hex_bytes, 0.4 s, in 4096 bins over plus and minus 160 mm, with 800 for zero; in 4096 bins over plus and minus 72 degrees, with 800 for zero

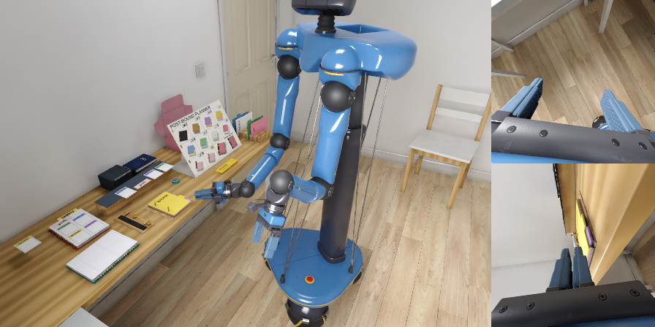R -250 874 1208, -100 9 -1, 9 99 9, 8. L 24 777 781, -30 89 -35, -36 23 90, 94. Base. Camera 919, -2 51 86, 100 4 0

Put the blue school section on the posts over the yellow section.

81E6857E9800800800C96800800800800800800000800800800
